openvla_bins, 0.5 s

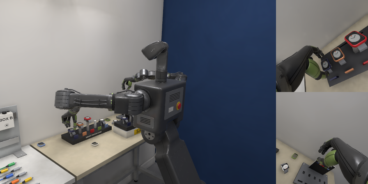R -104 -24 1689, -33 84 43, -73 -51 45, 16, tips 15 31 125, 24 62 125, 6 62 125, -10 40 66, -22 39 59. L -449 235 1376, -3 98 22, 77 16 -62, 60, tips 15 -9 124, 24 -84 125, 7 -84 125, -10 -40 66, -21 -39 60. Base. Camera 657, 3 -97 -23

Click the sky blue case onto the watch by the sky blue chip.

128 128 128 128 128 128 43 128 128 128 128 128 128 128 128 128 128 128 128 128 128 128 94 135 111 128 126 128 159 128 128 128 128 128 128 128 128 128 128 128 128 128 128 128 128 128 128
